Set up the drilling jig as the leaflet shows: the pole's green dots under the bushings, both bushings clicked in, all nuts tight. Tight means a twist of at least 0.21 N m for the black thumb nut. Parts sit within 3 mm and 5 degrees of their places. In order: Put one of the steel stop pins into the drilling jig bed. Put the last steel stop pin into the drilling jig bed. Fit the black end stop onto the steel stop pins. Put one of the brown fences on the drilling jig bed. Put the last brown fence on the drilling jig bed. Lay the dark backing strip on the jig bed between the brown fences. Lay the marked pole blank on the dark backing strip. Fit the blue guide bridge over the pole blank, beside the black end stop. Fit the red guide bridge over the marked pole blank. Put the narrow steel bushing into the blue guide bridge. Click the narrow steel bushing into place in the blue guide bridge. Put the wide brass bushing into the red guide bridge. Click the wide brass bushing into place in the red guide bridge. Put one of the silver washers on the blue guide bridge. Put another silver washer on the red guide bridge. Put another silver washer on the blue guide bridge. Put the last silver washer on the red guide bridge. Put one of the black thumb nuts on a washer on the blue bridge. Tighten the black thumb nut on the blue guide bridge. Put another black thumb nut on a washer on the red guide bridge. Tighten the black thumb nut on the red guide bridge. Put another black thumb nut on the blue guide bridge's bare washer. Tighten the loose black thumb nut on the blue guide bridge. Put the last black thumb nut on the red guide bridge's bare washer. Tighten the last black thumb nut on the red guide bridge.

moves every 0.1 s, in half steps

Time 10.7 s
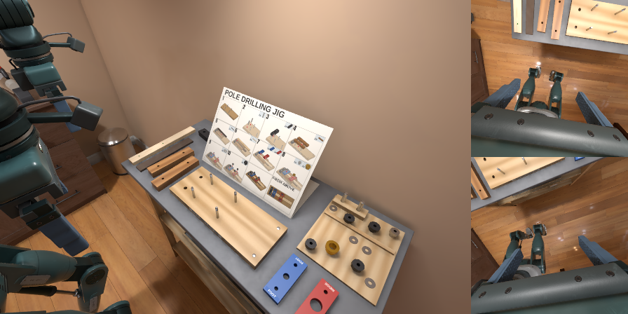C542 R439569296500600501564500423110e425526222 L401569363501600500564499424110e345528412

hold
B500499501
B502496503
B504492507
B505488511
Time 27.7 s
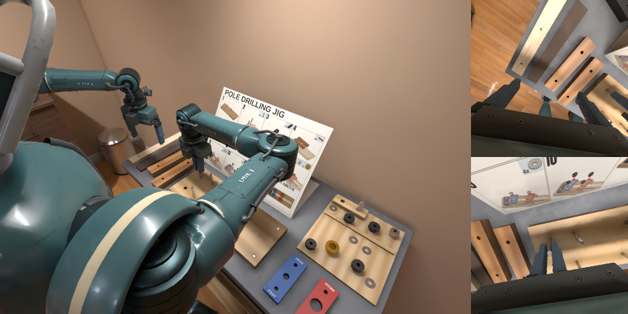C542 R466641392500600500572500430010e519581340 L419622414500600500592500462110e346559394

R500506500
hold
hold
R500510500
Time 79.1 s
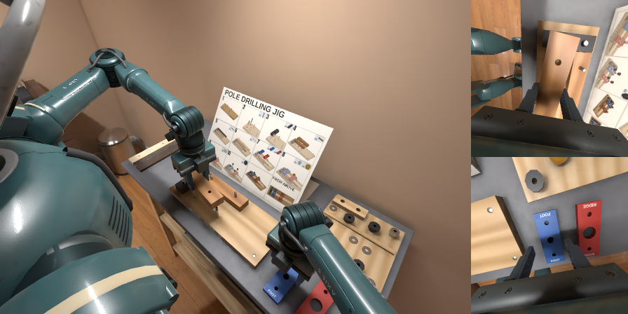C542 R528645306500600500568500427059e541575234 L471627361500600500576500565040e412556408

L521512471500476500500
L513524484500486500500
L505520493
hold
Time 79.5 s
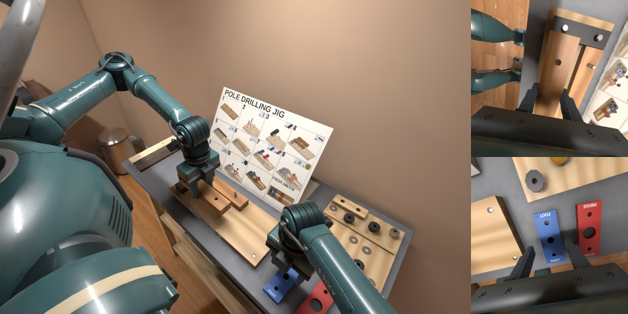C542 R528645306500600500568500427059e541575234 L473631357500600500570500572040e418558406

hold
hold
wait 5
L498510500
L496518499500500498500
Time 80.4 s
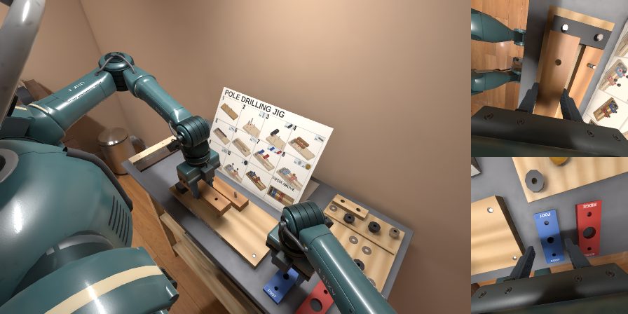C542 R528645306500600500568500427059e541575234 L473632357500600500570500572040e418558406

L496518501
L498512502
L500510500
L500508500
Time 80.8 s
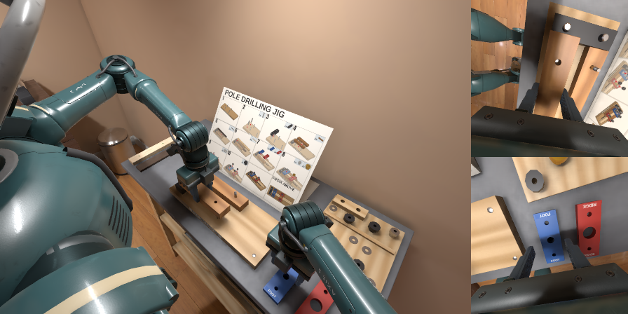C542 R528645306500600500568500427059e541575234 L473635358501600500570499572040e418560406

L500504500
hold
L500500498
hold
L500500500
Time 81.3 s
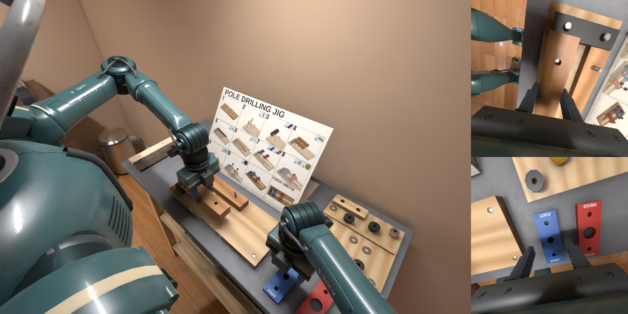C542 R528645306500600500568500427059e541575234 L473636357501600500570499572040e418560406

L500504500
L500510500
L500512500
L500510500
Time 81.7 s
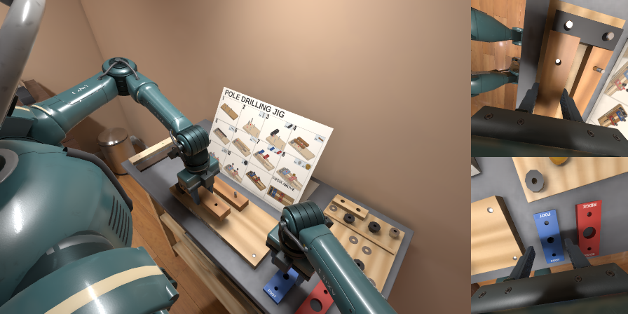C542 R528645306500600500568500427059e541575234 L473638357501600500570500572040e418562406

L500506500
hold
hold
L504504501
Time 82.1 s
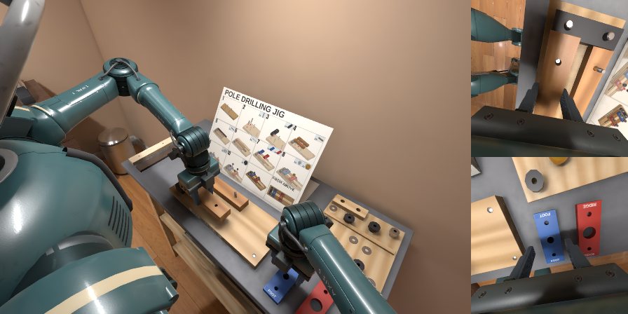C542 R528645306500600500568500427059e541575234 L473638357500600501570499572040e419562406

L506502501
L500502502498502498500
L492500501
L495498503
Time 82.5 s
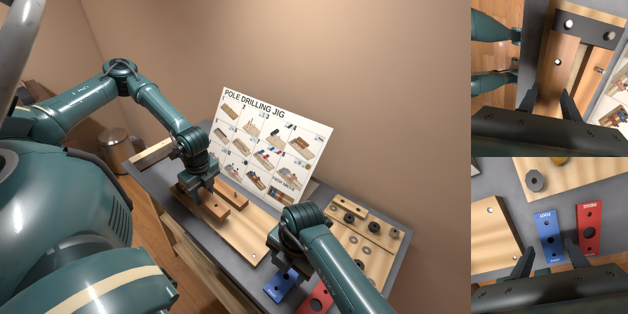C542 R528645306500600500568500427059e541575234 L473638357501600500570499571040e418562407

L499498506
L500498500
L501498494
hold
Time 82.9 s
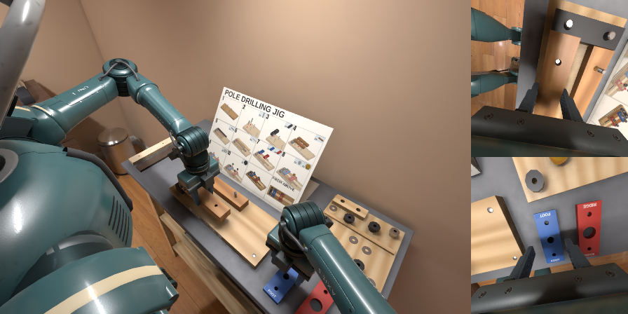C542 R528645306500600500568500427059e541575234 L473638357501600500570499571040e419562406

L500500500
L500502502
hold
hold
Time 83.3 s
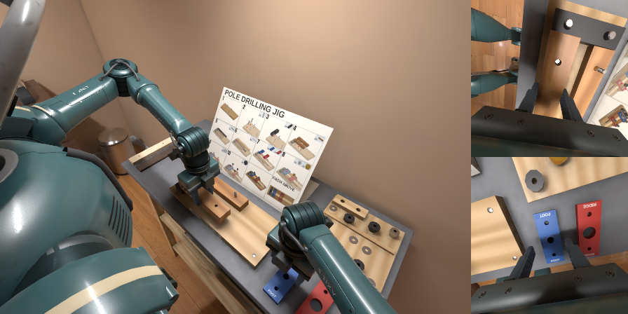C542 R528645306500600500568500427059e541575234 L473639357501600500570499571040e419562406

L500500500
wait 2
L500516500e504504499
L500530500e507508497
L500534500
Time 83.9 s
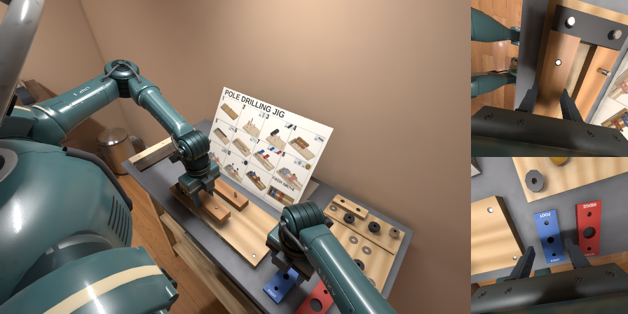C542 R528645306500600500568500427059e541576234 L473642357501600500570500571040e419563406

L500530500
L498520498
L498512498
hold
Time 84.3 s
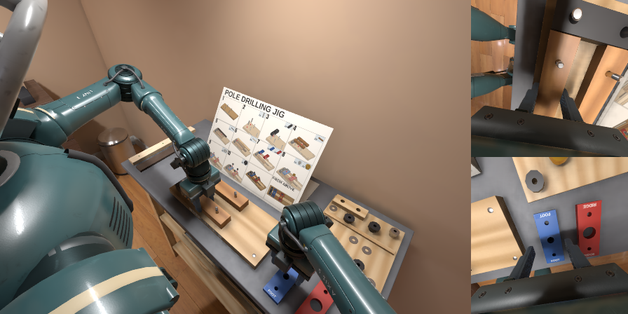C542 R528645306500600500568500427059e541576234 L473647357501600500570499571040e420566406

hold
hold
L498504500502500502510
hold
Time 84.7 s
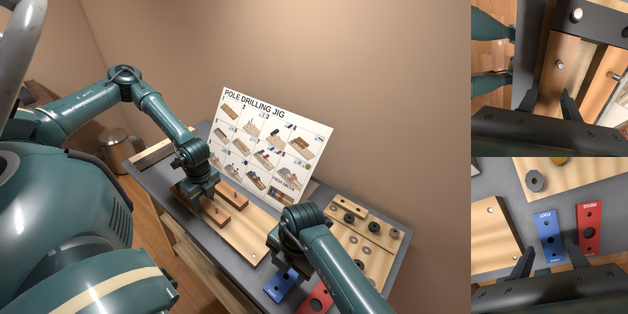C542 R528645306500600500568500427059e541576234 L473647357501600499570500572046e420566406

hold
L500498500
hold
hold
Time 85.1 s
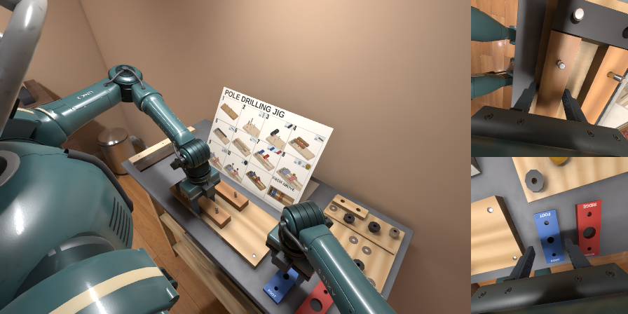C542 R528645306500600500568500427059e541576234 L473647357501600500570499571050e420566406

hold
L500474500
L500446502
L496426516
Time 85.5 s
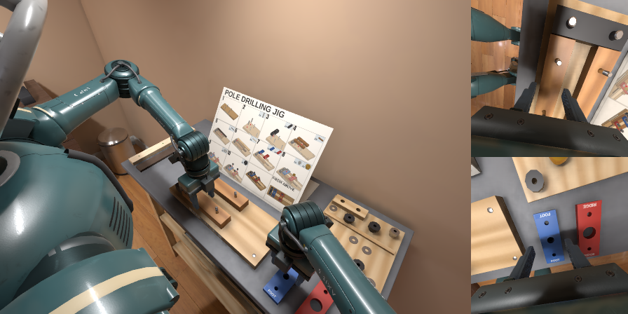C542 R528645306500600500568500427059e541576234 L473641357501600500570499571050e419563406

L490422529500496500500
L484446536498484500500
L482474542498472500500
L480494554500464502500
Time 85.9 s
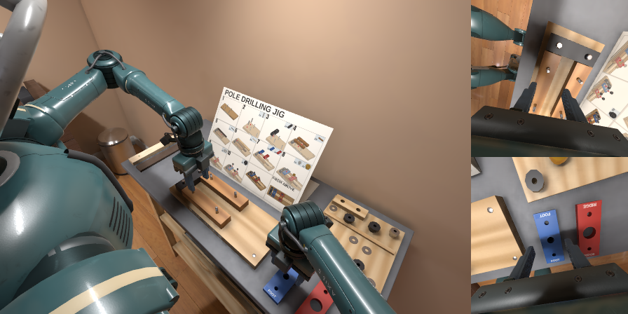C542 R528645306500600500568500427059e541576234 L469629365501600500561500579050e409557409

L477506559500464502500
L474514565500464500500e450500513
L472516567502466500500e448502512
L472516567502466500500e448508510
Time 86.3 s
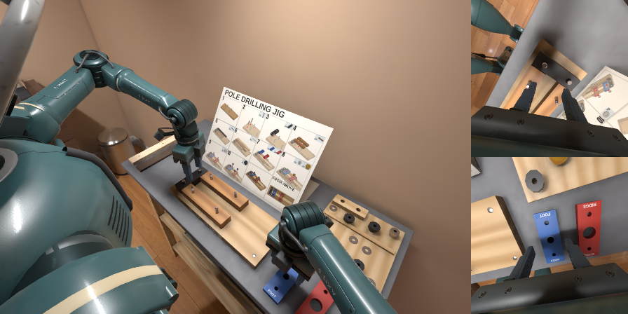C542 R528645306500600500568500427059e541575234 L463632381501600500534500594050e398558412

L474516567500464500500
L474516567500464500500
L474516567500466500500
L474514567500466500500
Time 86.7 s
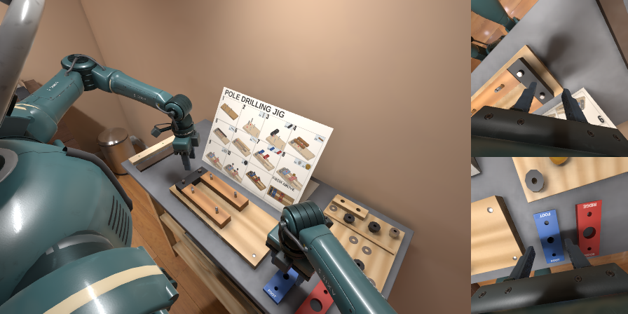C542 R528645306500600500568500427059e541575234 L458635394501600500511500599050e387561414

L474514567500466502500
L472516567502466502500
L472516567502464500500
L474514567500464500500e474504498
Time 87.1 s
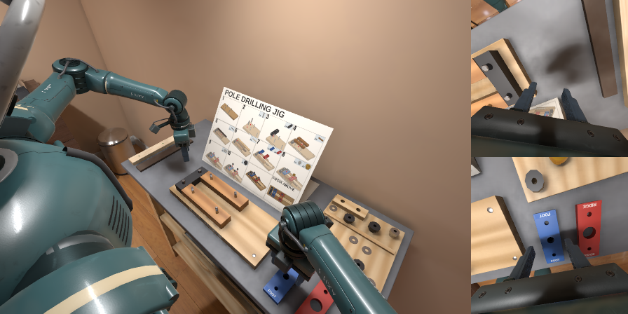C542 R528645306500600500568500427059e541575234 L451639411500600500480500598050e379563414

L474514567500466500500e476504498
Re498506498 L474514567502466500500e480506497
L472516567502464500500e484504498
L474516567500464500500
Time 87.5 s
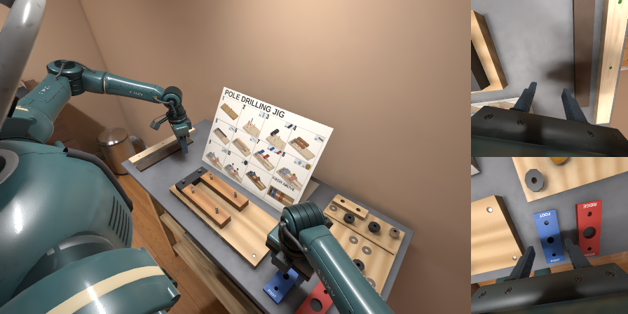C542 R528645306500600500568500427059e541577234 L445642427500600500454500589050e375564413

L474514567500466500500
L474516565500466500500
L474514563500468500500
L480510554502474500500
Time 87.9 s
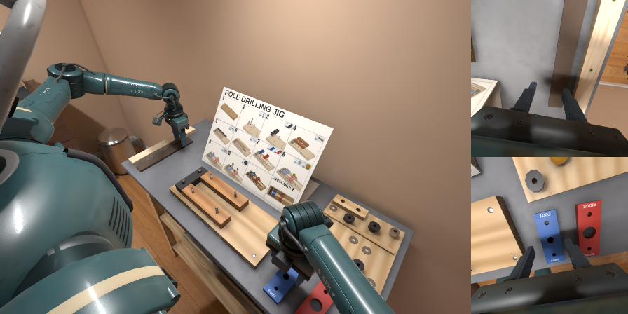C542 R528645306500600500568500427059e541576234 L440645439500600499435501576050e373566413

L484508538502480500500
L493504519
L499500506500496500500
hold
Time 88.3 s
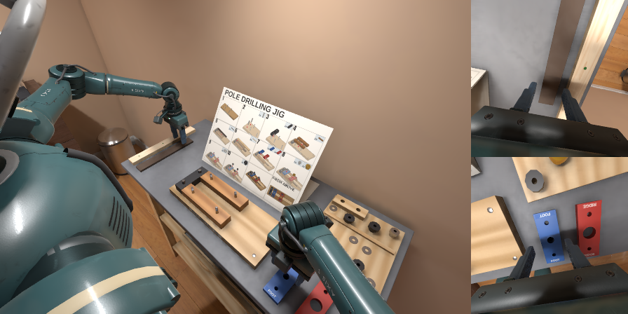C542 R528645306500600500568500427059e541577234 L438646445500600499428501569050e374567413

hold
hold
L499518504502502500500
L499536506
L499540504500500502500
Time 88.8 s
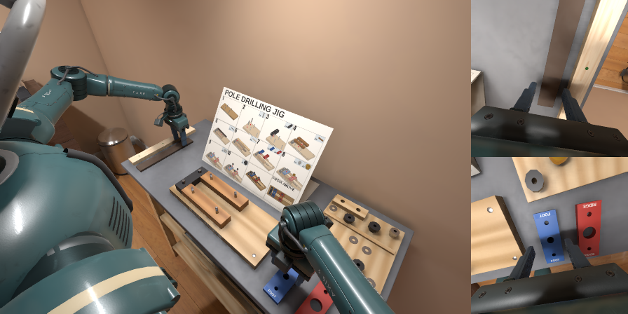C542 R528645306500600500568500427059e541577234 L438650445500600500429500570050e375569413

L502534502
L500520500
hold
hold
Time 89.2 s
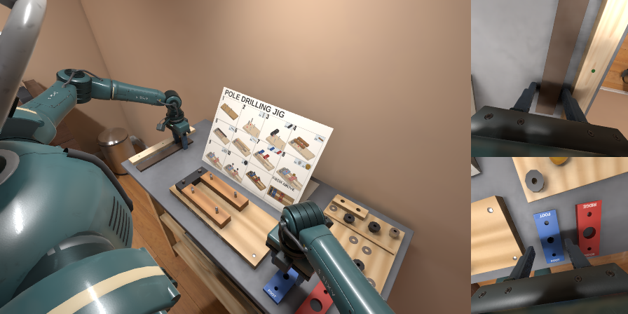C542 R528645306500600500568500427059e541577234 L438655446499600500428500570050e376571414

hold
L500500500500500500460
L500500500500500500460
L500500500500500500460
L500500500500500500460
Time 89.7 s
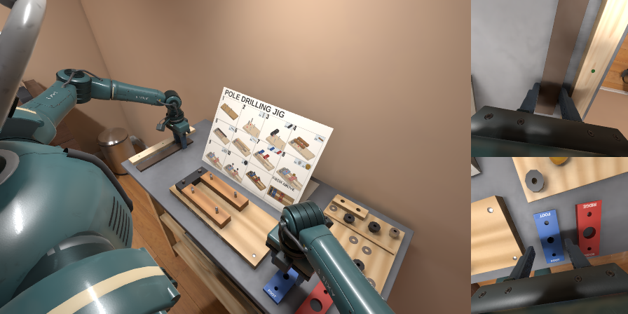C542 R528645306500600500568500427059e541577234 L438655446499600500428500570037e376571414

L500500500500500500490
L500500500500500500490
L500500500500500500490
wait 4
L501474494500504500500
L498448486500508500500
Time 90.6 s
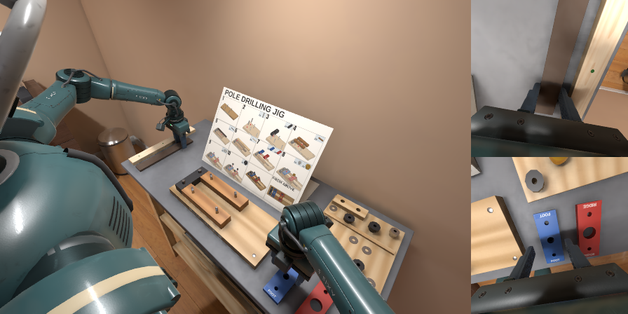C542 R528645306500600500568500427059e541577234 L438653445499600500429500571036e376570414

L495428467500520500500
L496422447500530500500e463466492
L501426438500534500500e467464491
L508436432498536500500
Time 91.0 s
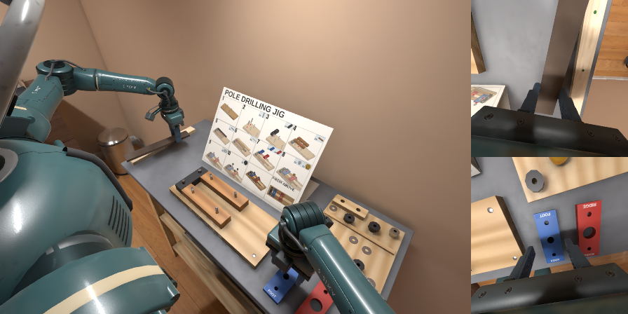C542 R528645306500600500568500427059e541576234 L438636435500600502445499583036e368563412

L523454429498536502500
L540468425498536502500
L552486421498536500500
L559496418500536500500
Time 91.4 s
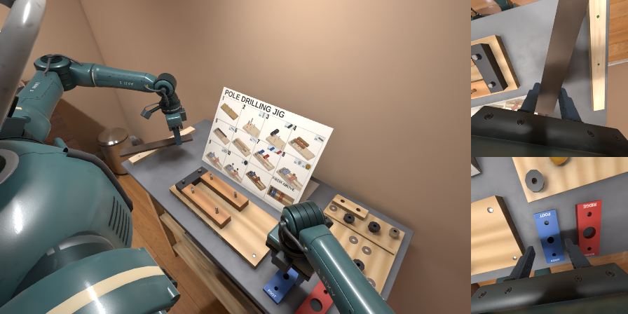C542 R528645306500600500568500427059e541576234 L444629421500600501467499594036e371560412

L563500418500536500500
L563500418498534500500e570488505
L563500416498534500500
L563498418500536500500
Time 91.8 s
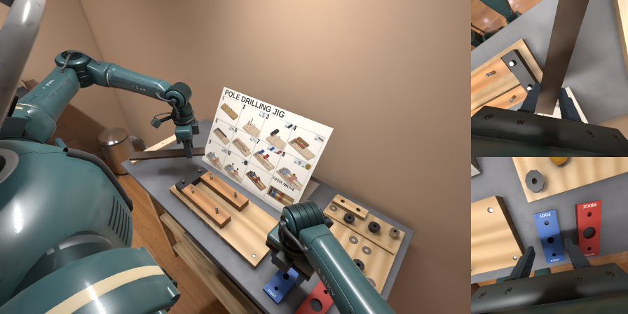C542 R528645306500600500568500427059e541576234 L459629399500600501497499600036e387558413

L563500418500536500500
L563500418500534500500
L563498418500534500500
L563500418500536500500e587494475
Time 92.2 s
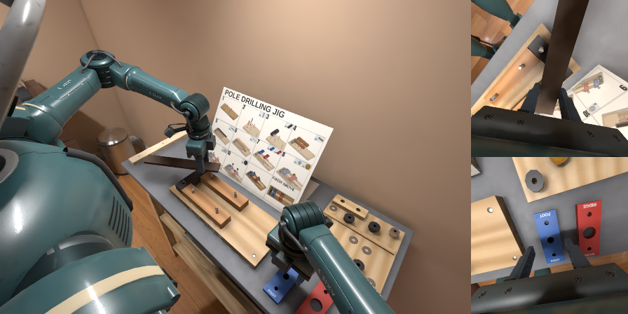C542 R528645306500600500568500427059e541576234 L473629381500600501524499597036e406558411

L563500418498536498500e586496468
L563498418498534500500
L563498418500534500500
L563500418500536498500
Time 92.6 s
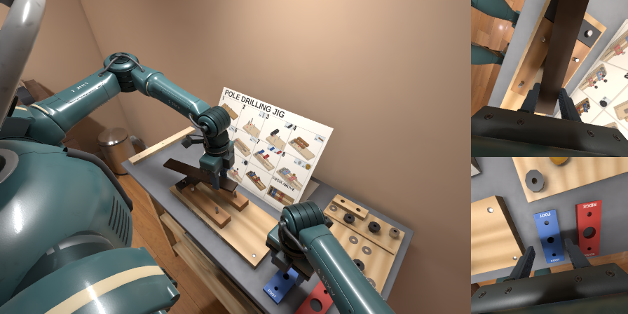C542 R528645306500600500568500427059e541576234 L487629362500600500550500587036e425558402

L561502418500534498500
L558504424500532500500
L542516448500524500500
L522528473500512500500
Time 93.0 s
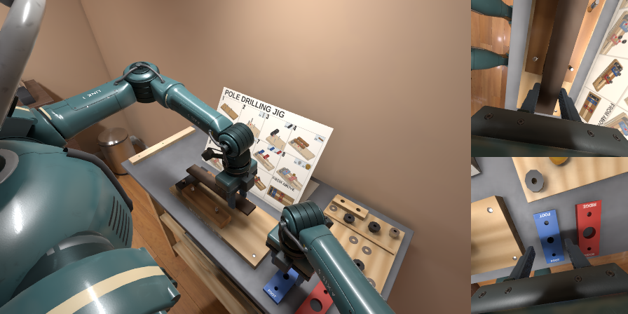C542 R528645306500600500568500427059e541576234 L499631346500600501569499573036e440561391

L507522491
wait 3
L500500500500500500500
hold
hold
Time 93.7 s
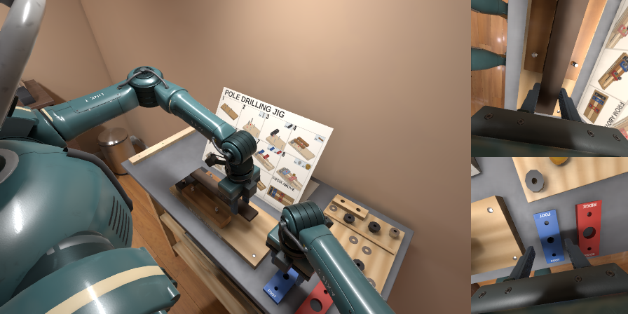C542 R528645306500600500568500427059e541576234 L500634345501600500570499572036e441562390

hold
hold
L500512500502500502500
L500524498503500505500
L501528496505500505500
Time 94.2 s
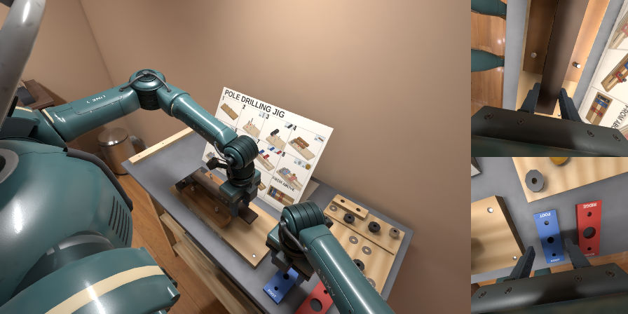C542 R528645306500600500568500427059e541576234 L500637345499600502570500572036e442564389

L500528498505500505500
L500524498
L500520500502500502500
L500514500
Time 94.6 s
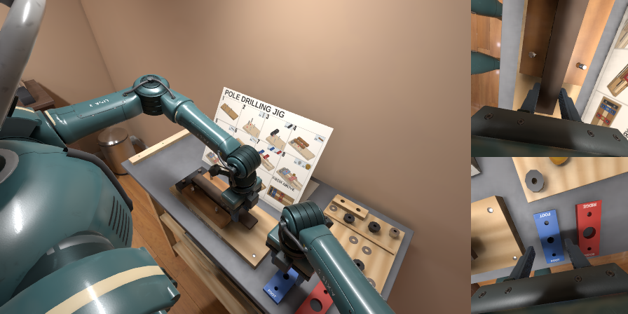C542 R528645306500600500568500427059e541576234 L500642344496600504570500572036e444567387

L500510500
L500506500
hold
hold
hold
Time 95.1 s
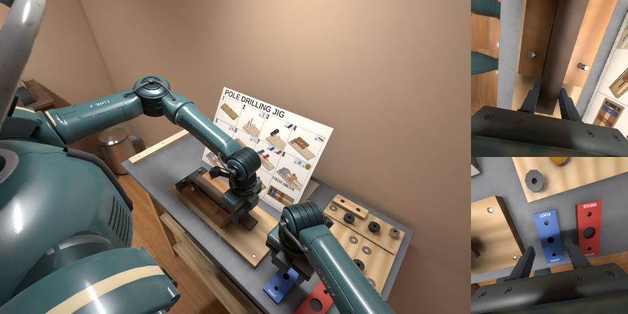C542 R528645306500600500568500427059e541576234 L500643344496600504570500572036e445567387

L498502500496500497500
L498506500495500495500
L500510502495500495500
L498514502
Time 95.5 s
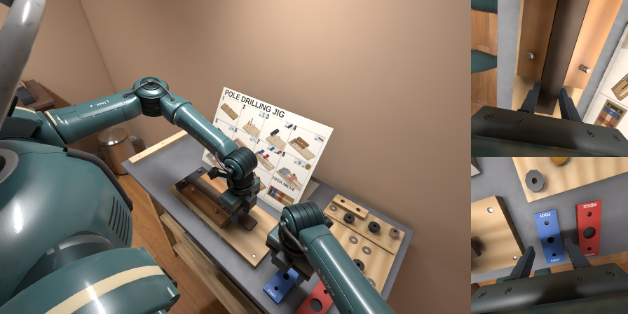C542 R528645306500600500568500427059e541576234 L500645345499600501570500572036e443569389

L498516502
L497518504
L498514502
L498510502500500498500
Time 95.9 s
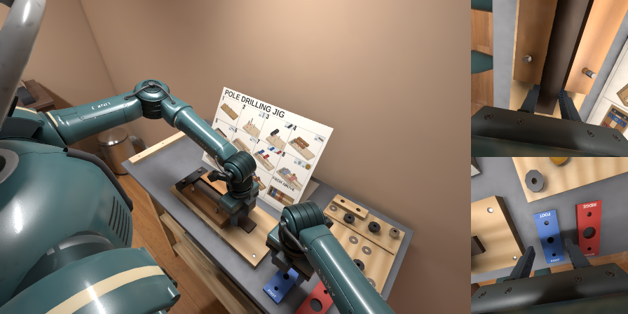C542 R528645306500600500568500427059e541576234 L500648345499600500570500572036e443571389

hold
hold
L500502502500500500510
hold
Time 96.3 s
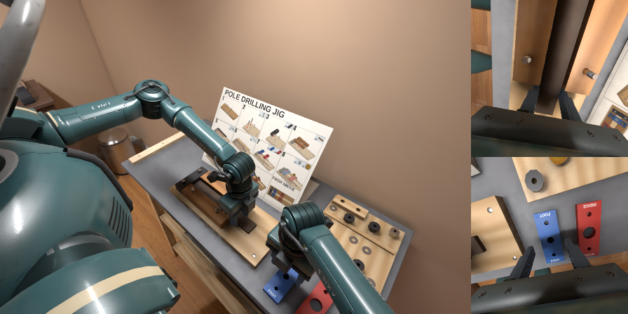C542 R528645306500600500568500427059e541576234 L500649345500600501570499572037e443571389

hold
hold
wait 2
L500472498
L500440500
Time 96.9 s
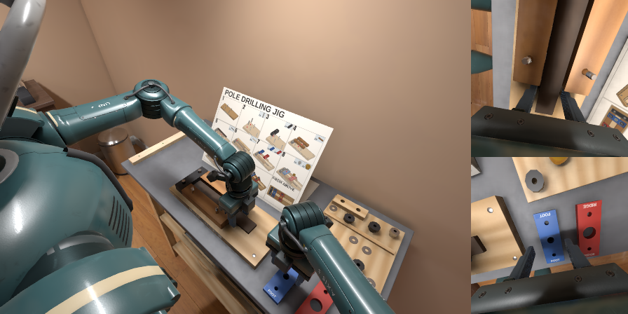C542 R528645306500600500568500427059e541576234 L500647345500600500570500572046e442570389

L497416504e491444507
L490406511500498502506e482442513
L471414528500490502500e463452529
L450434549500482500500e443462544
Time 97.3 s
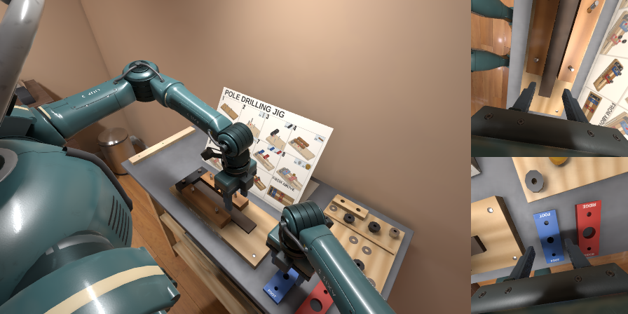C542 R528645306500600500568500427059e541576234 L497627348500600501567500574052e437558393

L436464563500476500500e425474553
L428486572500472500500e417482552
L424498575500472502500
L424500574500472502500
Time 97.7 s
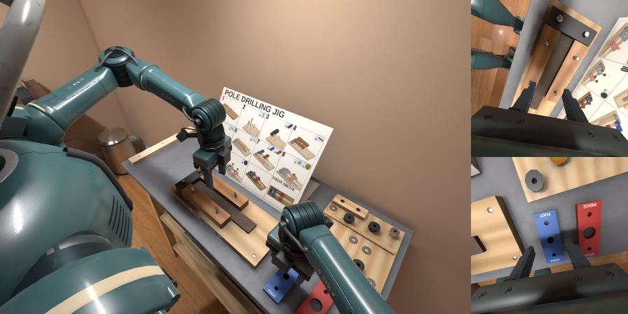C542 R528645306500600500568500427059e541576234 L481622364500600500551500586052e419554405

L424500574500474500500
L424502575500474500500
L424502575500472502500
L426500574500472502500
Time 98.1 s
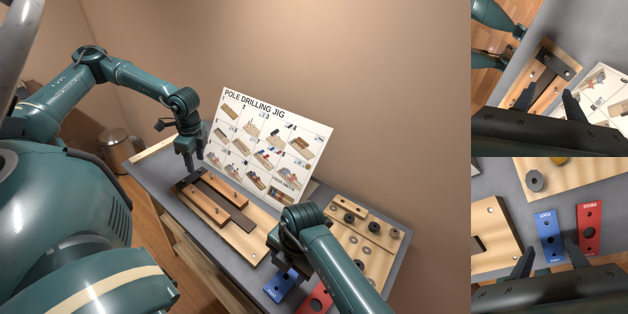C542 R528645306500600500568500427059e541576234 L464623381500600500532500595052e397555412

L426500574500474502500
L424500574500474502500e405504500
L424500575502474500500
L424500574502474500500
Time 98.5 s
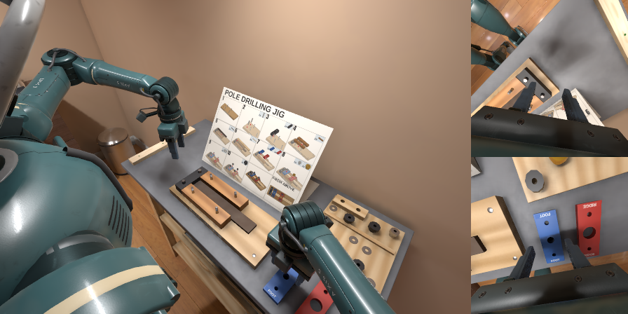C542 R528645306500600500568500427059e541576234 L448622398500600500512500599052e374557412

L424500574500472502500
L426500574500472502500
L426502574500474500500
L426500576500474500500
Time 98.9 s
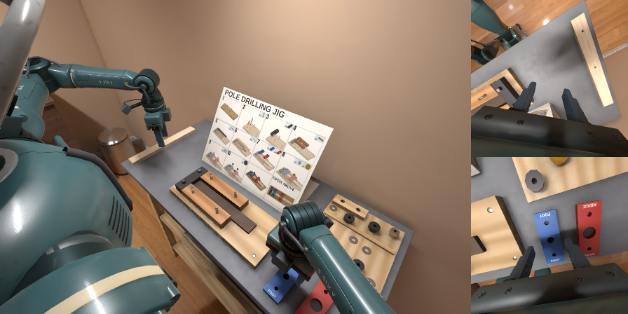C542 R528645306500600500568500427059e541576234 L433622412500600500493500600052e356561408

L426500574500472502500
L426500574502472502500
L426500574502474500500
L428502574500474500500
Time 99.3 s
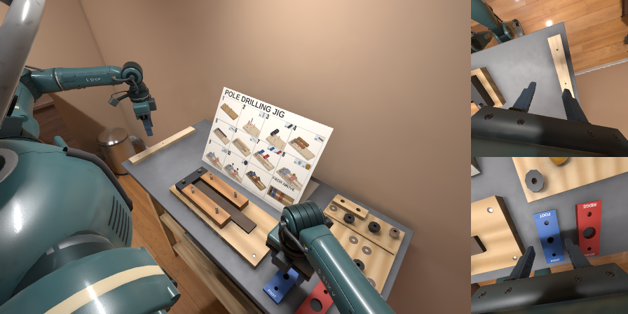C542 R528645306500600500568500427059e541576234 L417622429500600500473500596052e344565402

L438506578500470502500
L458510577502468502500e506494501
L502520567502466500500
L546528556502466500500
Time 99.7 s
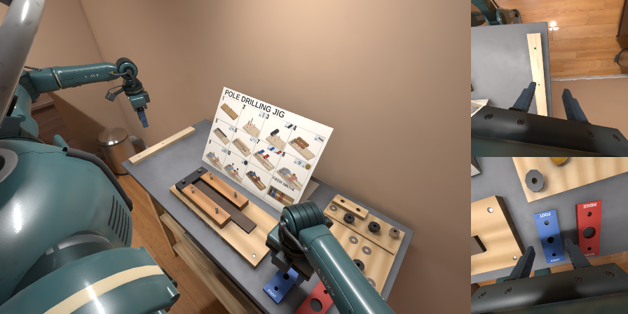C542 R528645306500600500568500427059e541576234 L405624446500600500451500587052e346564403

L577538540502468502500
L589542528502472500500
L578550518502478500500
L559558513502484500500
